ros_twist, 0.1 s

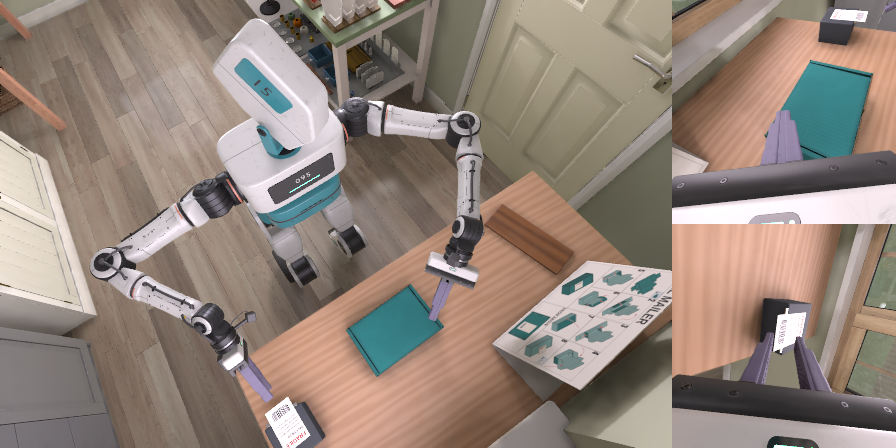R 548 -383 904, 80 5 -60, 60 3 80, 34. L 627 110 916, 44 -65 -62, -83 -56 0, 0. Base. Camera 682 -133 1954, -39 14 -91, 53 84 -9

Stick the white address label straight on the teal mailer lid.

right_twist: {linear: {x: 0.001, y: -0.008, z: -0.001}, angular: {x: 0.00, y: 0.00, z: 0.00}}
right_gripper: {position: 0.034}
left_twist: {linear: {x: 0.000, y: 0.000, z: 0.000}, angular: {x: 0.00, y: 0.00, z: 0.00}}
left_gripper: {position: 0.000}
cmd_vel: {linear: {x: 0.000, y: 0.000}, angular: {z: 0.00}}
